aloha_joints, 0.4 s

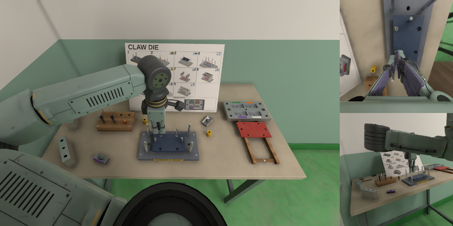R joints -76 102 78 134 73 90 31, 557 41 82, 1 0 -100, -100 0 -1, 4. Torso joints 618. Base. Head 0 49. Camera 234 0 545, 66 0 -76, 0 -100 0
[-1.334, 1.782, 1.365, 2.345, 1.283, 1.566, 0.542, 0.03, 0.618, 0.000, 0.000, 0.000, 0.001, 0.856]

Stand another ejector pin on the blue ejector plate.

[-1.334, 1.781, 1.367, 2.345, 1.284, 1.565, 0.541, 0.16, 0.618, 0.000, 0.000, 0.000, 0.001, 0.856]
